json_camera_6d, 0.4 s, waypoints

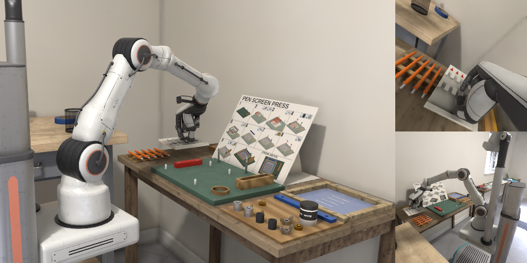R -54 42 1809, -4 97 24, -46 -23 86, 7, tips 24 46 155, 25 84 158, 9 64 89, -14 60 79, -31 59 72. Base. Camera 455, 3 -98 -20
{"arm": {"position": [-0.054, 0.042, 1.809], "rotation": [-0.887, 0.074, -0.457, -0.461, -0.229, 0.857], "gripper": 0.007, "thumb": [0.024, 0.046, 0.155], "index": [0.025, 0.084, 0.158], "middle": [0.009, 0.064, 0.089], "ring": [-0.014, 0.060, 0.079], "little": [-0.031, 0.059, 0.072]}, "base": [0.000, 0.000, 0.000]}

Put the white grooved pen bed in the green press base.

{"arm": {"position": [-0.072, 0.040, 1.713], "rotation": [-0.873, 0.065, -0.483, -0.484, -0.223, 0.846], "gripper": 0.000, "thumb": [0.026, 0.062, 0.148], "index": [0.028, 0.069, 0.149], "middle": [0.009, 0.064, 0.089], "ring": [-0.015, 0.061, 0.079], "little": [-0.030, 0.059, 0.073]}, "base": [0.000, 0.000, 0.000]}
